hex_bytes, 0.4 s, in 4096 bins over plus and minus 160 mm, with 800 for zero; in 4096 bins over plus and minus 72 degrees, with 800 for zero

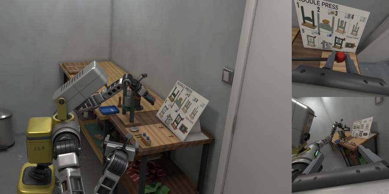R -56 635 1186, 1 7 100, 99 15 -2, 110. L 91 688 1860, 78 59 20, 26 0 -97, 31. Base. Camera 1746, 2 34 94, 100 -7 0

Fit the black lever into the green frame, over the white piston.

800800800800800800000847547496800800800CFA800800800
